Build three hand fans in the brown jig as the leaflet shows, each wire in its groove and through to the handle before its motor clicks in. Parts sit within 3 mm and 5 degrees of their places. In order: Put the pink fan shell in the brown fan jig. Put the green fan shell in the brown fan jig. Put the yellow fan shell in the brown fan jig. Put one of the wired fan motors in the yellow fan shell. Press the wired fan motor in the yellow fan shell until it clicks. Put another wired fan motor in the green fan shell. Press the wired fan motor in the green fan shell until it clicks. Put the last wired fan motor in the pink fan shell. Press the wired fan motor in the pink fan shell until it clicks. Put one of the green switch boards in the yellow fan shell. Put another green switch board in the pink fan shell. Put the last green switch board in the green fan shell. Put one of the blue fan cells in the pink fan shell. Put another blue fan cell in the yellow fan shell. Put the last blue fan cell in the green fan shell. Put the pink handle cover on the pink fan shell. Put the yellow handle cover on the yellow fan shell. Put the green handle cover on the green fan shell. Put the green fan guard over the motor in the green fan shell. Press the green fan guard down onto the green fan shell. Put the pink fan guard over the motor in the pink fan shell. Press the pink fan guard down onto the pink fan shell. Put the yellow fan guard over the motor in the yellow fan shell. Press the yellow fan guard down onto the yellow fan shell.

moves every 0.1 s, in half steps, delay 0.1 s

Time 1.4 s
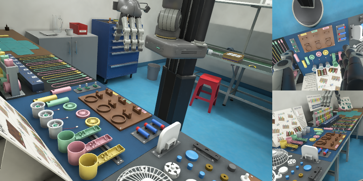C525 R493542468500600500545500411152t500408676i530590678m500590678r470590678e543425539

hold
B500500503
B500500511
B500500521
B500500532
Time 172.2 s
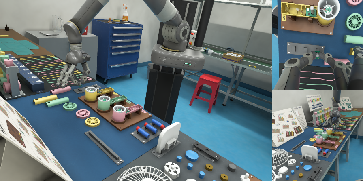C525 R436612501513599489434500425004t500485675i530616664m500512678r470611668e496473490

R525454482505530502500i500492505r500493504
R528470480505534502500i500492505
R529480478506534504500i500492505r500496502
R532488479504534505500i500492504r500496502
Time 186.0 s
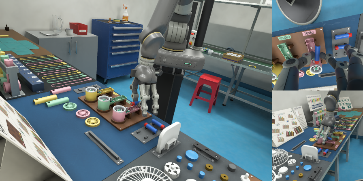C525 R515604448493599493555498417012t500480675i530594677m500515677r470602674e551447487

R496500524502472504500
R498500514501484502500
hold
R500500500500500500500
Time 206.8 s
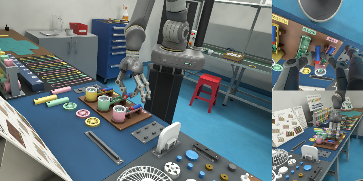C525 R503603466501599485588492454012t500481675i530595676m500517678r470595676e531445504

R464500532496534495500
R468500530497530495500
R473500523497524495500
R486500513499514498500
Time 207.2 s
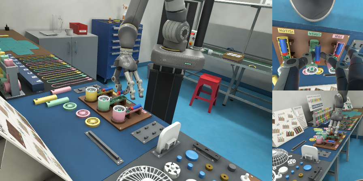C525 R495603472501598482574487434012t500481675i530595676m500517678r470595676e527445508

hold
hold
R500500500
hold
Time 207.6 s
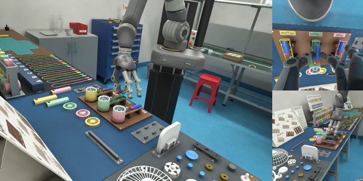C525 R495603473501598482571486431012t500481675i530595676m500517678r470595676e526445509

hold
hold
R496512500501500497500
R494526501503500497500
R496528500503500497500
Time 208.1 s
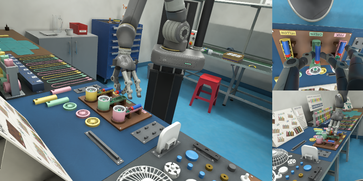C525 R494604474502598482571486431012t500481675i530595676m500517678r470595676e524446508

R499522498
R503512503
R504504505
hold
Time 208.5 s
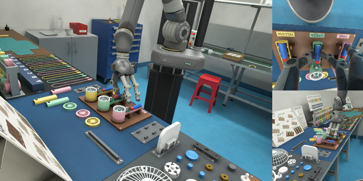C525 R494610474503599483571486431012t500481675i530595676m500517678r470595676e519449506

hold
R500500500
hold
Rt500509497i500499501m500488496
Rt500503499i500499500m500496499
Rt500499500i500500499m500501500
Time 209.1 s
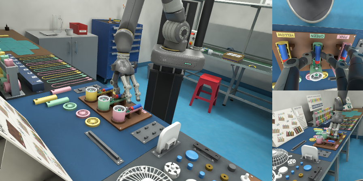C525 R494610474503599483571486431012t500481675i530595676m500517678r470595676e519449506

Rt500498500i500501500m500502500
Rt500496500i500501500m500503500
Rt500495500m500504500
Rt500494500i500514493m500505500r500514492
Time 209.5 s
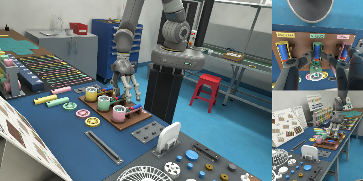C525 R494610474503599483571486431016t500480676i530596675m500519678r470595676e519449506

Rt500495500i500520489m500504500r500517491
Ri500520488m500503500r500517490
Ri500514490r500516489
Ri500510492r500513490
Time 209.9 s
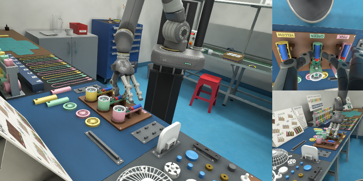C525 R494610474503599483571486431027t500474676i530613667m500524678r470610668e519449506

Ri500508493r500511491
R500498500
R500486500
R500472500
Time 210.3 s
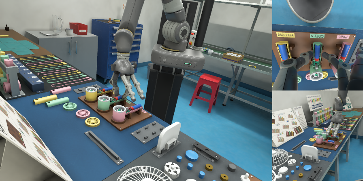C525 R494609474503599483571486431028t500473676i530623658m500525678r470623658e519449506

R501458502
R501450502
R500458500
R500474500
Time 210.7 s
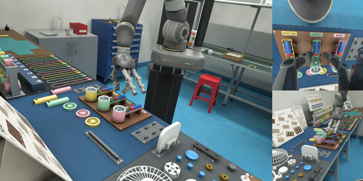C525 R494601474503598483571486431028t500473676i530624657m500525678r470624657e528444509

R499488498
hold
hold
hold
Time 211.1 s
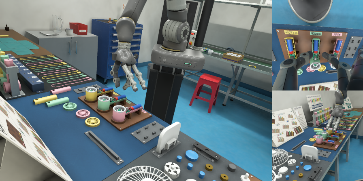C525 R494597474503599483571486431028t500473676i530624657m500525678r470624657e532442511

Rt500496501i500499501m500503501r500499501
Rt500481506i500491508m500519505r500491508
Rt500457506i500479515m500542505r500479515
Rt500443501i500471519m500551501r500471519
Rt500453497i500476514m500548496r500474515
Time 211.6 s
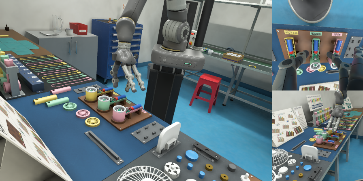C525 R494597474503599483571486431078t500450682i530612667m500551684r470612667e532442511

Ri500484508m500529494
Rt500484495i500492503m500515496r500492503
hold
Rt500494497m500503499
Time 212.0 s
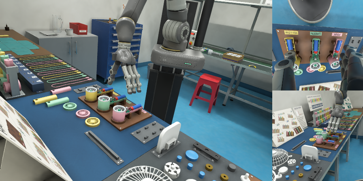C525 R494597474503599483571486431152t500412678i530591678m500589679r470591678e532442511

R490498502t500505498i500491500m500492499r500492500
R470496507503500501500t500510499i500488500m500489500r500488500
R444496513t500510500i500489500m500489500r500489500
R422494516504500500500t500509499i500489499m500489499r500490499
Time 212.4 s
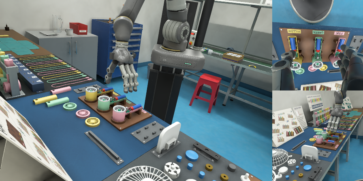C525 R490597475503599484571487431141t500417677i530581679m500581679r470581679e531442511

R408494521507500501500t500507500i500489500m500489500r500489500
R402496521507500501500t500507500i500489500m500489500r500489500e463520477
R400498522507502501500t500506500i500488500m500488500r500488500
R400498522508502503500t500507500i500488500m500489500r500489500
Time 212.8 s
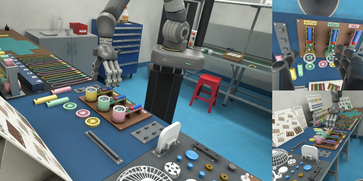C525 R469595480503599489571490430120t500425677i530568678m500568678r470568678e523446507

R398498523508500503500t500507499i500489500m500489500r500489500
R400500522506500504500t500508499i500488500m500489500r500488500
R400500522506500504500t500509499i500488500m500488500r500488500
R400500522508500503500t500510500i500488500m500488500r500488500
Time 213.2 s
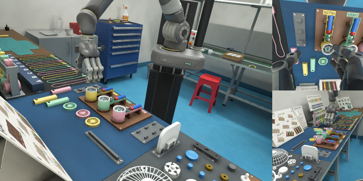C525 R446595485501600494571495430099t500433676i530554678m500555678r470555678e513453504

R402506521508500503500t500511500i500488500m500488500r500488500
R404518522506502504500t500511500i500488500m500488500r500488500e446550483
R411534522503502503500t500511500i500488500m500488500r500488500e442558485
R426550517503500503500t500510500i500495500m500495500r500495500
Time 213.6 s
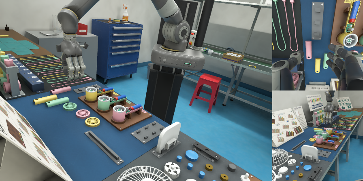C525 R424598491500600499570499429073t500444676i530540678m500541678r470541678e500463501

R444552513t500512500i500495500m500494500r500495500
R466542507t500512500m500497500r500497500
R484526503t500512500
R496510500t500501500i500498500m500498500r500498500
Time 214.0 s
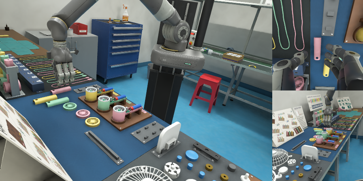C525 R413608493500600501571500429055t500456676i530534678m500534678r470535678e489475499

R499500498501500502500t500504499i500496499m500497499r500496499
R500498500t500501500i500499500m500499500r500499500
Rt500506499i500498499m500498499r500498499
Rt500503500i500502500m500501500r500501500
Ri500499500m500499500r500499500
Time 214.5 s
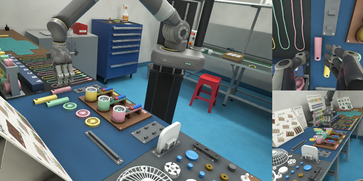C525 R413609493499600501571501429048t500461676i530532678m500532678r470532678e489476499

Rt500502500i500502500m500502500r500502500
hold
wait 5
R501516497500498500500
R499532494500496500500
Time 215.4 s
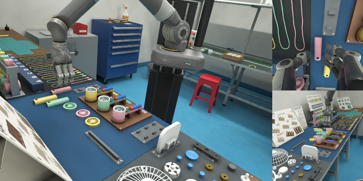C525 R413609493499600501571501429046t500464676i530534678m500534678r470534678e489476499

R497540495500496500500
R499542498
R500536500
R500528500
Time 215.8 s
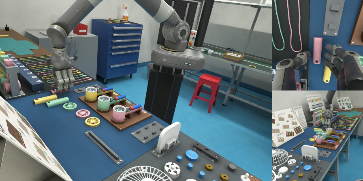C525 R413617492499600501572501431046t500464676i530534678m500534678r470534678e485481498

R500514500
hold
hold
R502500499
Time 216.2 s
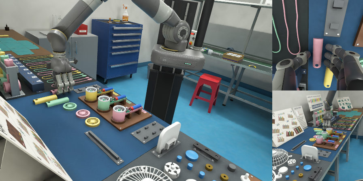C525 R413621492499600501572501431046t500464676i530534678m500534678r470534678e484483498

hold
Rm500500501
Rt500508500i500493500m500493500r500493500
Rt500501500i500500501m500501500r500500501
Rt500504499i500498500m500498499r500498500
Rt500508498i500496499m500496499r500496499
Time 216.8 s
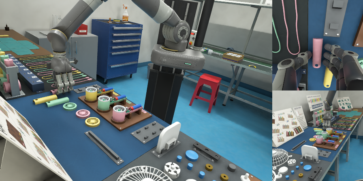C525 R413621492499600501572501431040t500468676i530531678m500531678r470531678e484483498

Rt500512497i500494499m500493499r500494499
Ri500494499
Rt500508498i500495499m500495499r500495499
Rt500496502i500497501m500498501r500497501
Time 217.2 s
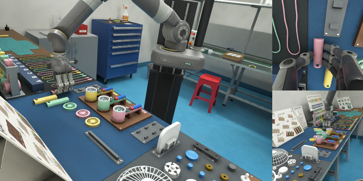C525 R413621492499600501572501431026t500477673i530526677m500526677r470526677e484483498

Ri500502501m500502501r500502501
Rt500500501i500500501m500500501r500500501
Rt500507498i500498499m500498499r500498499
Rt500511498i500495499m500495499r500495499
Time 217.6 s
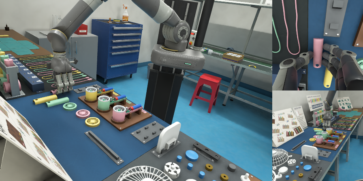C525 R413621492499600501572501431029t500474675i530526678m500526678r470526678e484483498

Rt500509498
Ri500494499m500495499r500494499
R500490500t500508498m500494499
R500470500i500494499
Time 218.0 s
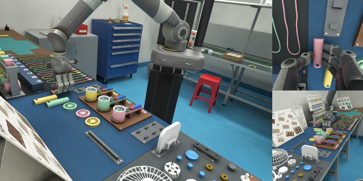C525 R413621492499600501572501431024t500477675i530525678m500525677r470525678e484483498

R502452499t500509497r500494498
R504438498t500510497
R515434493
R532436488e542452496
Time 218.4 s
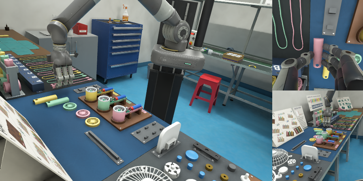C525 R413609492499600501572501431024t500477675i530524678m500524678r470524678e488477499

R556450478e550450490
R578472468e554454488
R590490465t500508497r500495499e555460486
R591498464e552464485
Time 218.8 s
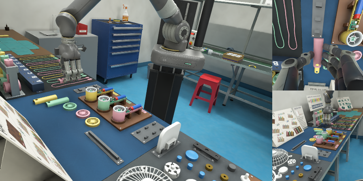C525 R428600486499600501572501431023t500477675i530524678m500524678r470524678e499466498

R593500463e551466487
R593500463e551470487
R593500463499502498500t500507498m500496499r500496499e552472489
R593500463
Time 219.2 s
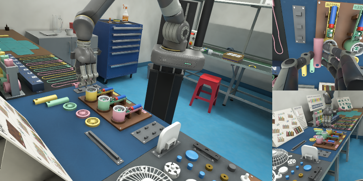C525 R448600478499600501572502431024t500477675i530524678m500524678r470524678e511458495

R596500464
R595500463
R593500463i500496499
R593500463t500507498
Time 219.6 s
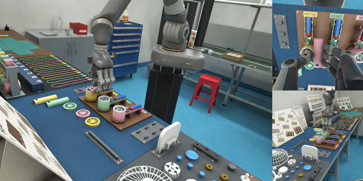C525 R470600469499600500572501430024t500477675i530524678m500524678r470524678e523452493

R593500463500502500500t500506498m500497499
R593498463r500497499
R593500463
R593500463e552492489
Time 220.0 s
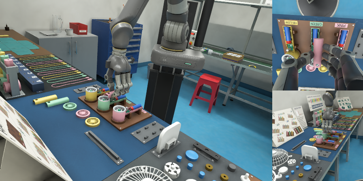C525 R491600461498600500571501429024t500477675i530524678m500524678r470524678e534448492

R591500464
R586502467501500497500
R565510474
R535520486
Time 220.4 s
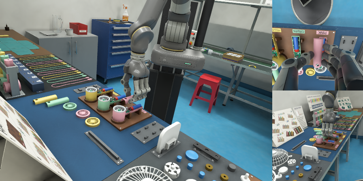C525 R510601453499600501571501429024t500477675i530524678m500524678r470524678e545447490

R513522494
hold
hold
hold
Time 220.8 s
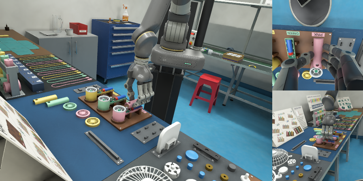C525 R513604452499600501571501429024t500477675i530524678m500524678r470524678e546448487

hold
hold
R494508496497502497500
R486516493496504495500
R486520493
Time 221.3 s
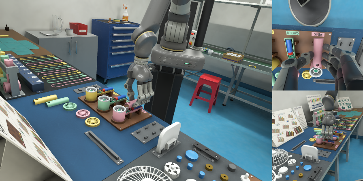C525 R512605452500600500570500429024t500477675i530524678m500524678r470524678e544449487

R493520494499500498500
R498516496
R499512498
hold
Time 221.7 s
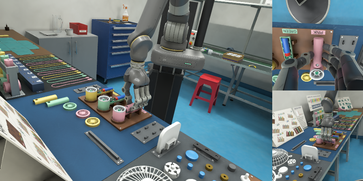C525 R510609450502600499570498428024t500477675i530524678m500524678r470524678e540452483

R500502500
hold
hold
R500510500
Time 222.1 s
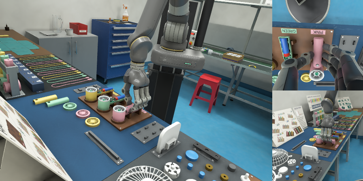C525 R510610450502600499570498428024t500477675i530524678m500524678r470524678e540452483

R500518500
R500520500t500508498i500496499r500496500
R500520500t500510497i500494498m500494499r500494499
R500510500t500513496i500493498m500493499r500492498
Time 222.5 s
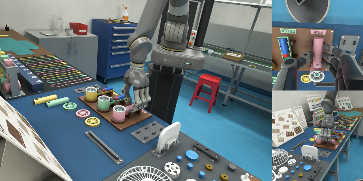C525 R510611450502600499570498428024t500477675i530524678m500524677r470525678e539452482

R500502500t500513496i500492498m500492499
R500500500m500492498
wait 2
Rt500508498i500495499m500495499r500495499
Rt500503500i500498500m500498500r500498500
Rt500499500i500501500m500501500r500501500
Rt500498500i500502500m500502500r500502500
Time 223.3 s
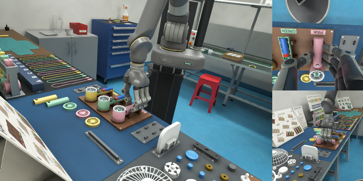C525 R510610450502600499570498428024t500477675i530524678m500524678r470525678e539452483

Rt500497500i500504500m500504500r500504500
Rt500496500i500504500m500505500r500505500
Rt500493500i500504500
Ri500502500m500502500r500501500
hold
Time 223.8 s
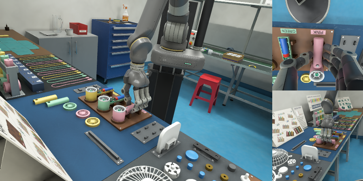C525 R510610450502600499570498428033t500473675i530528678m500529678r470530678e539452482

hold
hold
hold
R500496500
R500478500
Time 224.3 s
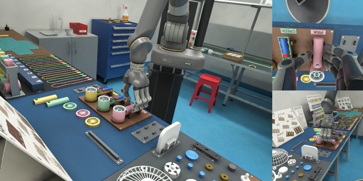C525 R510610450502600499570498428038t500468675i530529678m500530678r470529678e539452482

R496458502
R478444506
R455442508
R426464508
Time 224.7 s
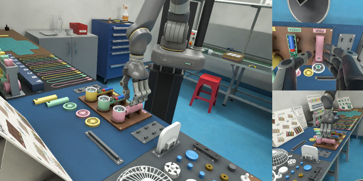C525 R507600451502600498570498428038t500468675i530529678m500530678r470529678e542448489

R403488510503498501500e466512494
R393500512e457520483
R393502512501498502500e451522485
R392500515e448524489
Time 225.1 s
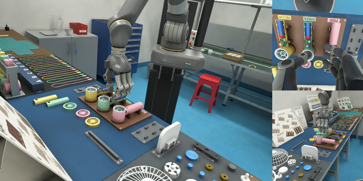C525 R486597454501600500571499429038t500468675i530529678m500530678r470529678e535449490

R394500514
R396500513501498502500
R393500512
R393500512501498502500
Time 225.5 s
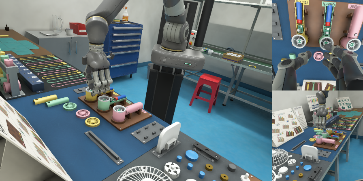C525 R462597457501600500572499430038t500468675i530529678m500530678r470529678e523455488

R394502514
R396500513499498503500
R396500513e447540496
R395500511499498503500
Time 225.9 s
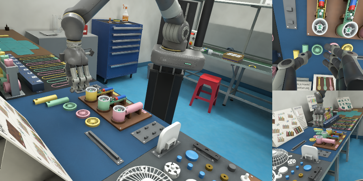C525 R438597460501600500573500431038t500468675i530529678m500530678r470529678e510463487

R395500511
R394500514501498502500
R398506514
R414528509
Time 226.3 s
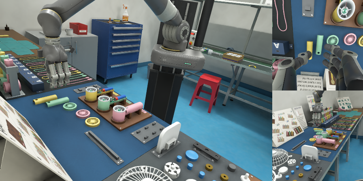C525 R415597463500600501574500432038t500468675i530529678m500530678r470529678e497475487

R434550506499498503500
R466552503
R491540500
R502520499
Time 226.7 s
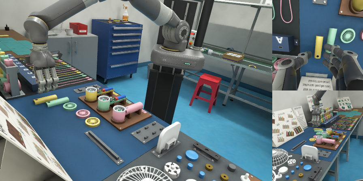C525 R403607464500600501574500433038t500468675i530529678m500530678r470529678e486489488

hold
hold
R500500500
hold
hold
